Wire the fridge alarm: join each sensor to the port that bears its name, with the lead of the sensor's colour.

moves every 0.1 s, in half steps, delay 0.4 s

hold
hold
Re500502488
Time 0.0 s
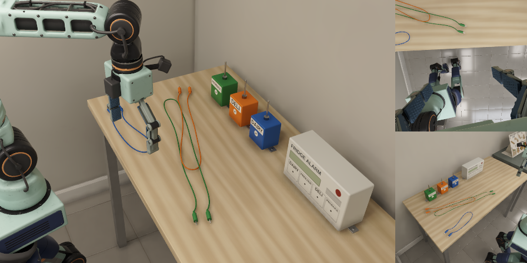C539 R465672463500600500564500423138e377608462

Re501504480
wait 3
B502499500
B511495500
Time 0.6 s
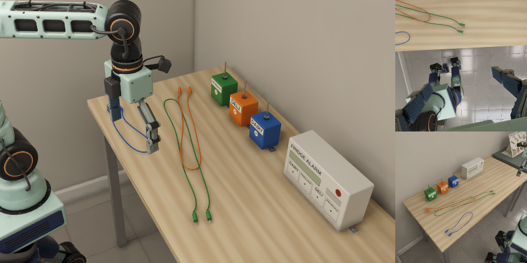C539 R465672463500600500564500423138e377608460

B525490500
B538484500
B545481499
B546481499
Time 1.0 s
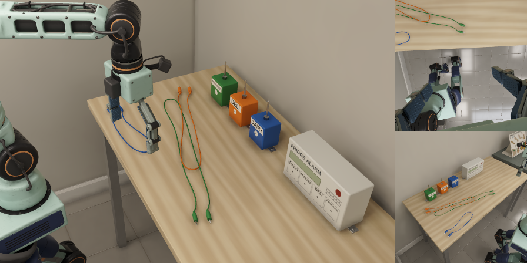C539 R465672463500600500564500423138e377608459

B539484500
B526489500
B512495500
hold
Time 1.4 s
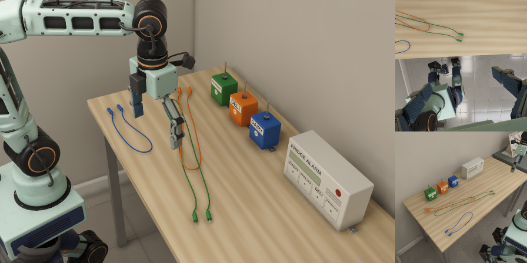C539 R481672468500600500564500423138e393608464

hold
hold
hold
hold
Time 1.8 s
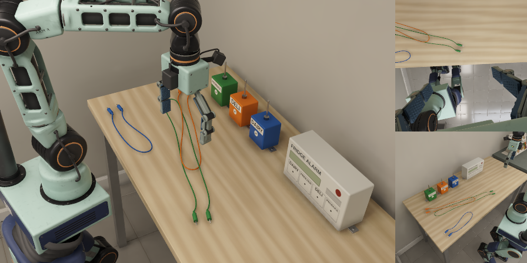C539 R494672472500600500564500423138e406608468

hold
R502500502
R508500508500498500500
R517500525500494498500
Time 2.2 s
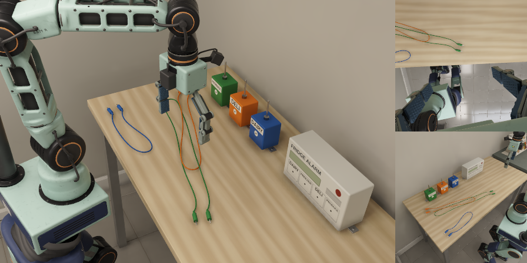C539 R493672472500600500564500423138e405608468

R531502543500490496500
R542504563500488496500
R551508586502484494500
R558512606502480492500
R562516626504476492500
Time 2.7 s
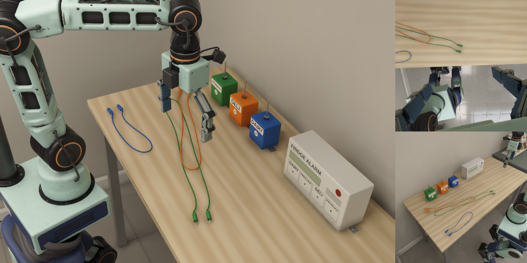C539 R495672474501600501565500424138e407608469

R563526648506472492500
R556534668506470490500
R546542684508468490500
R533552695510466492500e547522590
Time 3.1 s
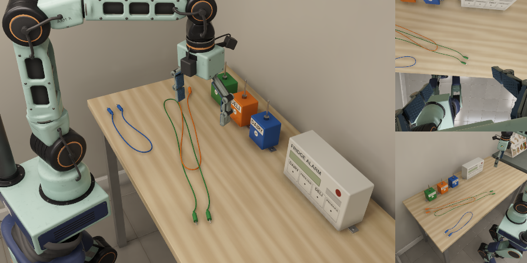C539 R506673492505600502574498433138e416607478

R521566709510466492500e543530597
R503574708512468492500e535536595
R483582712514466494500e529542597
R467586699514468496500e521546593
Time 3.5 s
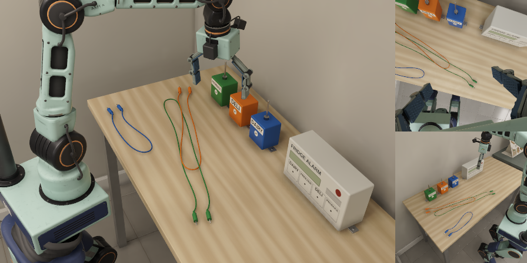C539 R518680527509599507587496451138e428609494

R449594694514470498500e513552590
R440592674514474500500e505552582
R433588656514476500500e500552574
R427586636512478500500e494550564
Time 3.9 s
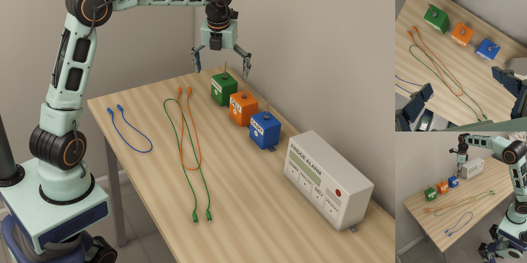C539 R519696573509598516596495474138e437617517

R426584620512480502500e492548558
R433570596510484502500e490542548
R441560578510488502500e491536538
R452546558508492502500e491528528
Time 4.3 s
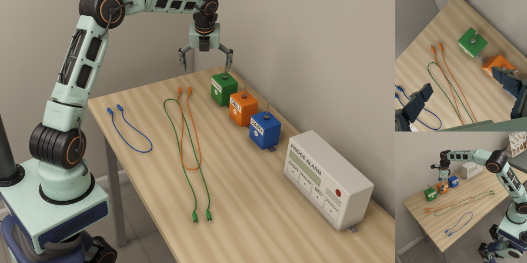C539 R504719616503596527600498496138e439633540

R467532537506494502500
R483516517
hold
hold
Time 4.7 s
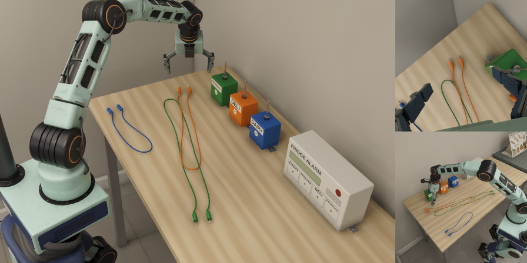C539 R492733634499595532600499506138e438640548

hold
hold
R508510504500500500460
R516522509500500500460
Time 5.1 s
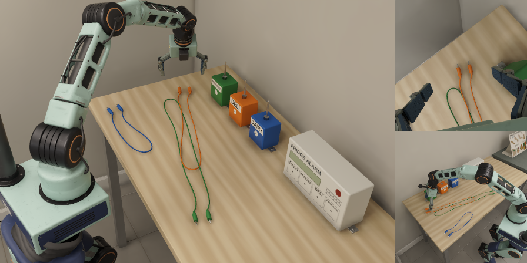C539 R487738639497594534600500509138e437643551

R520528511500500500460
R518526511500500500460
R518526511500500500460
R518528509500500500460
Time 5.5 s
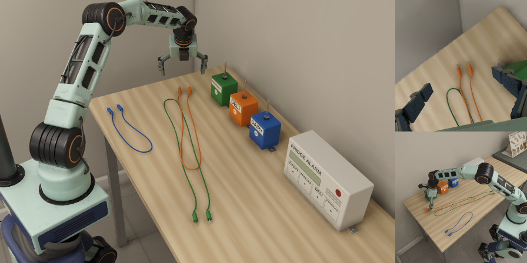C539 R488738639497594534600500509136e438643551

R514528506500502500460
R510528504500502500460
R506532502500500500471
R504532502
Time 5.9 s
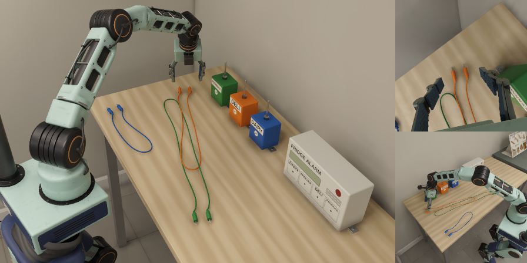C539 R492745642497594534600500509085e442649554

R500532502
R498528500
R500516500
hold
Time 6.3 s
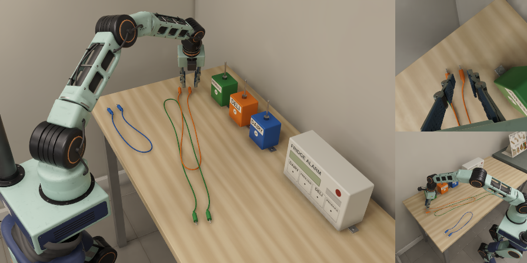C539 R494752643497594534600500509027e445655556

hold
R498500500500500500473
hold
hold
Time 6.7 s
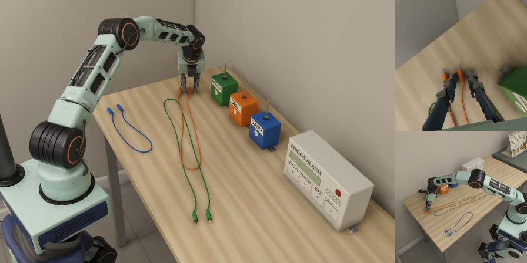C539 R494757643497594534600500508027e445657557

hold
hold
hold
hold
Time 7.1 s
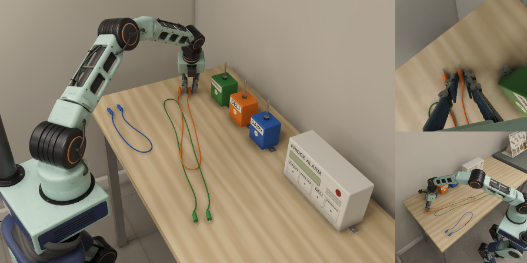C539 R494757643497594534600500508012e445657557

hold
R502474498500506500500
R504450492500512500500
R507440476500522500500e468456485
R511450462500532500500
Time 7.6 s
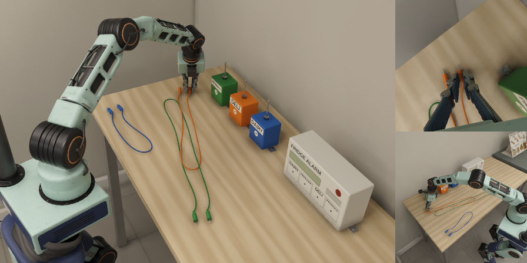C539 R494757643497594534600500508012e445657557

R516460452500536500500
R520470443498536500500
R522482439498534500500
R522486437498534500500
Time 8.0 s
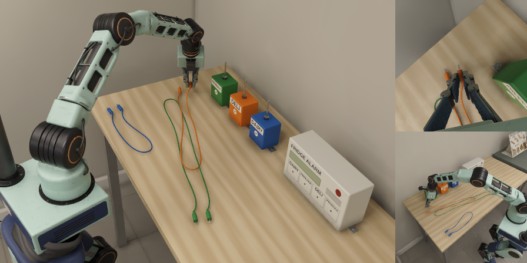C539 R495747640501594534600500496012e439648553

R522492437498536500500
R522496439498536500500
R524500437498536500500
R524500437500534500500
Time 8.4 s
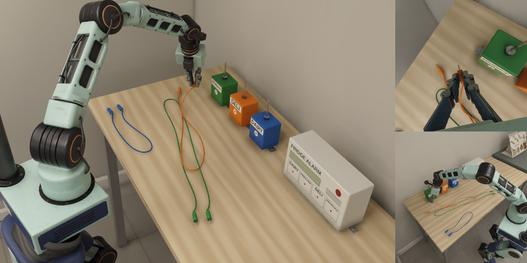C539 R500741627510594533595500469012e434638548

R524502439500534500500e480490495
R526502441498534500500
R528506441498536500500
R532510441498536500500
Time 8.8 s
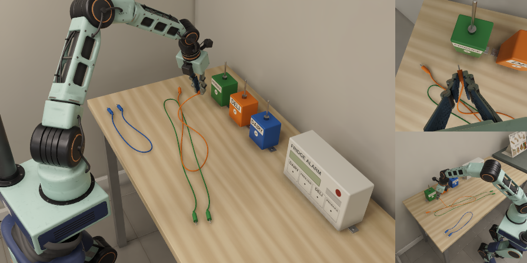C539 R504740615518594529585500447012e431635545

R538514447498536500500
R540522455500532500500
R537526477500524500500
R530524495500514498500
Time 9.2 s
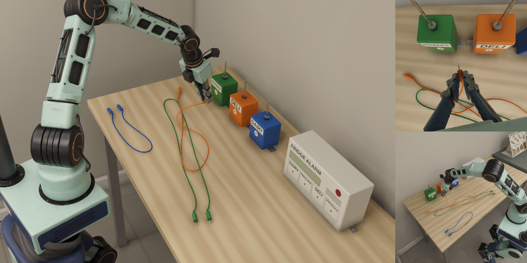C539 R511741599525594522565500424012e427633544

R516516503498506498500
R504506502
hold
hold
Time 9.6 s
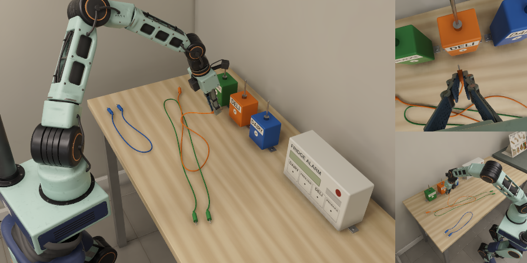C539 R519746592529594516548500412012e430637548

R500500500
R504500498
R510500498
R512500498
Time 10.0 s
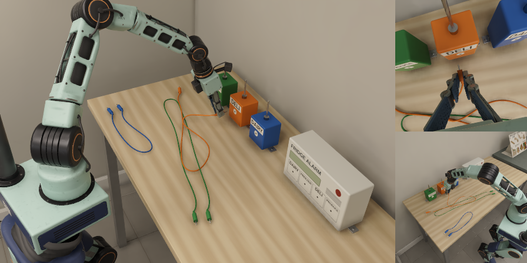C539 R520747592530594515546499411012e430638549

R510500498
R508502498
R510502498502500500500
R510500498
R510498498
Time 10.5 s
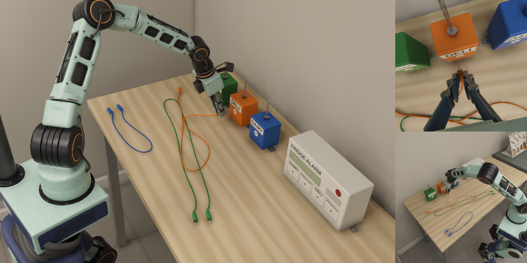C539 R522747592530594515546499411012e431639549

R510500500
R512502502
R510500504
R508500504
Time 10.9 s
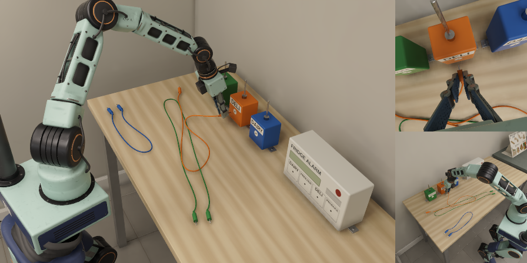C539 R524748592530594516546500411012e433639549

R510500504
R510500504
R510500504
R510500506
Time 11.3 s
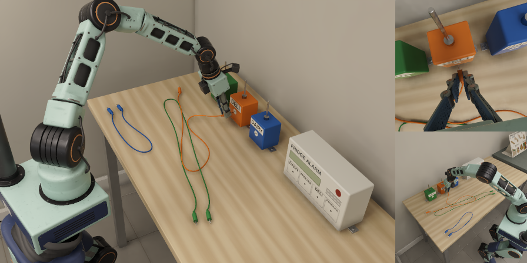C539 R526748592530594516546500411012e435640549

R512500506
R516500507
R514500506
R518500509
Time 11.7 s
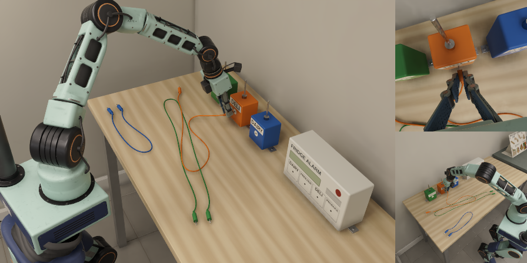C539 R528748593530594516546500411012e436641550

R520500511
R522502511
R526502513502500496500
R524500513
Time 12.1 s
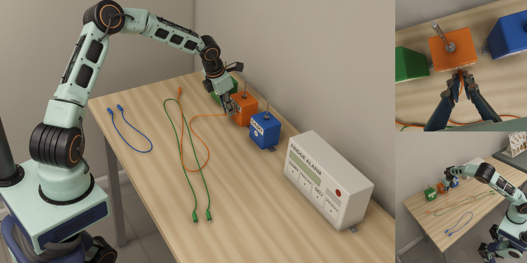C539 R529747593529595515546500411012e438643550

Re502512508
hold
hold
hold
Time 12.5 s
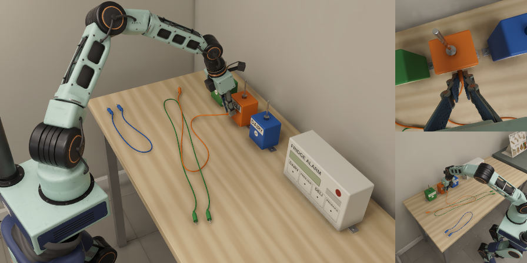C539 R530748594528595515546500411012e439644551

R510500504
R500500500
R498500498
R498500498
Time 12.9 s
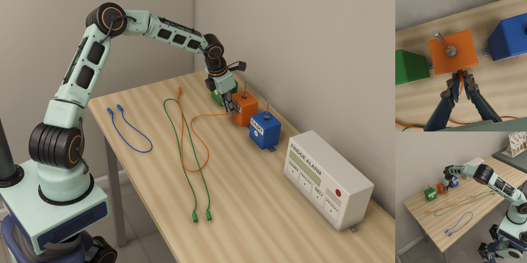C539 R530747594527595514546500411012e439645552

hold
hold
R498500498500500500515
hold
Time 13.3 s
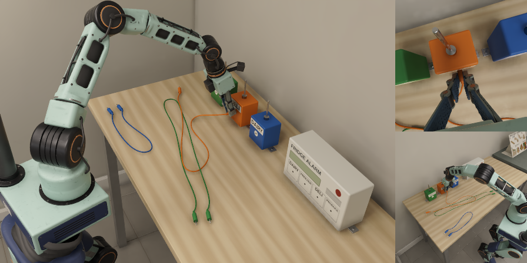C539 R530748594530594516546500411012e437643551

hold
hold
hold
hold
hold
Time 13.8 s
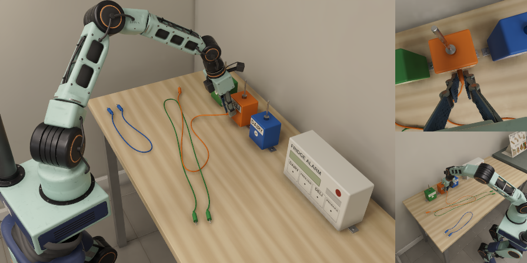C539 R530748594530594516546500411020e437643551

hold
R484478497
R466458497500496500500
R452452510500486500500
R445460528500474500500
R443470542498466500500
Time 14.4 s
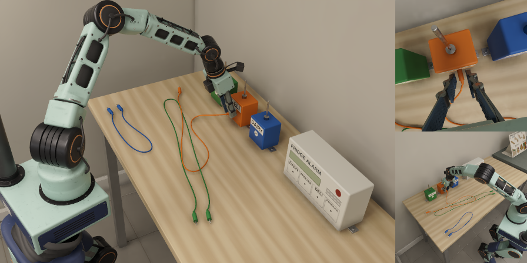C539 R530747594530594516546500411027e437643551

R446480550498464500500
R452490552500464502500
R452494556500462502500
R456494559500462500500e500502504
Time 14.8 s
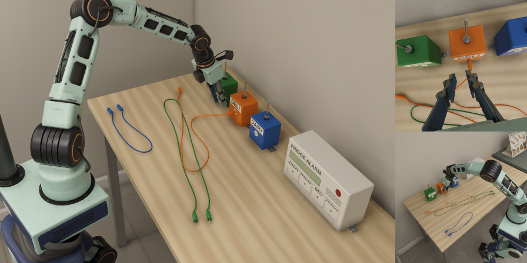C539 R517737599527594521561500421027e429634545

R456498561500464500500e502506508
R456500561502464500500e506508508
R458500559502462500500
R458502559500464502500
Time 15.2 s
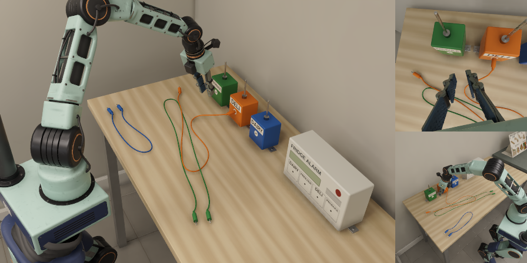C539 R508735609521594526579500438027e429632543

R458504561500464502500
R458508559502464500500
R458510559502462500500
R458520557502462500500
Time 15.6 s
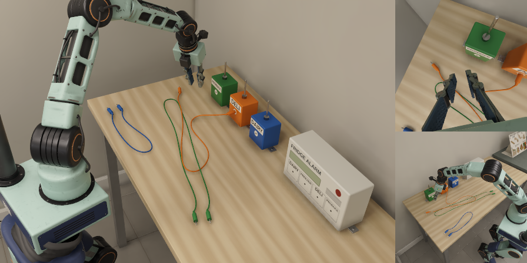C539 R498735623513594531593500463027e430634545

R464528551502466500500
R475536535500472500500
R489538518500480500500
R498522506
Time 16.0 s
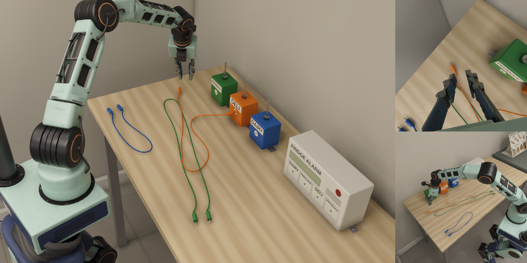C539 R489737636503594533600500490027e433639549

R500506502
hold
hold
R498518498e496508506
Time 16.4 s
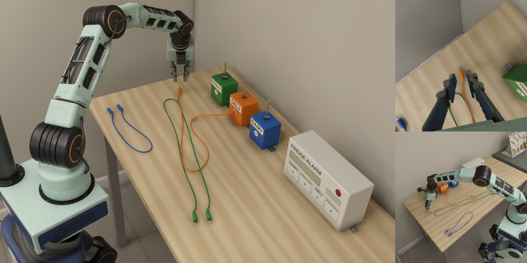C539 R485744642497594533600500509027e437646553

R496536498e498512510
R498546498e504516510
R500544500e506516508
R500538498e506516508
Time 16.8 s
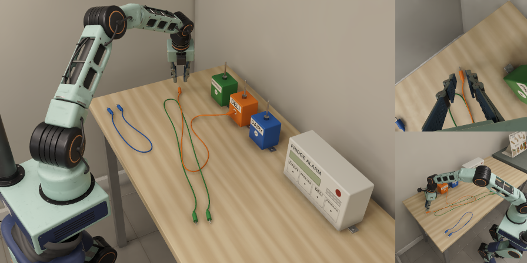C539 R484746642497594534600500509027e437647554

R500526500e504510506
R500514500e502506502
Re500502500
hold
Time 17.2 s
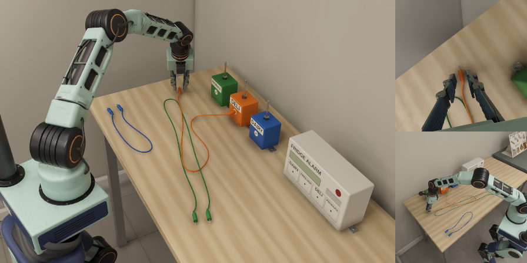C539 R484754642497594534600500509027e438650555

R500500500500500500473
hold
hold
hold
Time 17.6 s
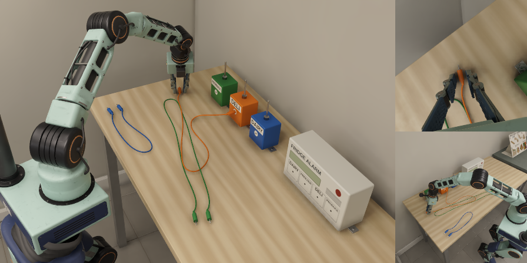C539 R484757642497594534600500509027e438651556

hold
hold
hold
hold
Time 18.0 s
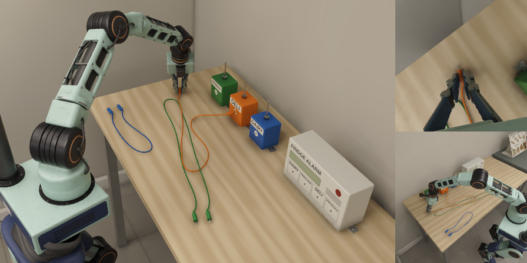C539 R484757642497594534600500509012e438651556

R500472498500502500500
R504446490500506500500
R517432467500510500500
R530438441500514502500
R541454423500518502500
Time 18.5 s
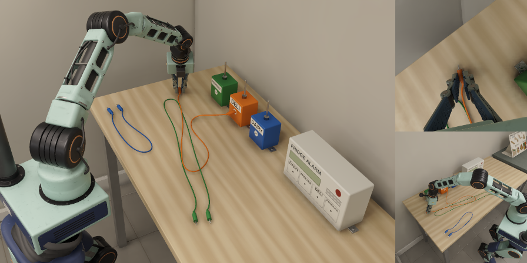C539 R484755642497594534600500508012e438650556

R545472413500520500500e497452460
R549486408498520500500e499460462
R547494410498518500500e505468464
R549498408498518500500e509472464
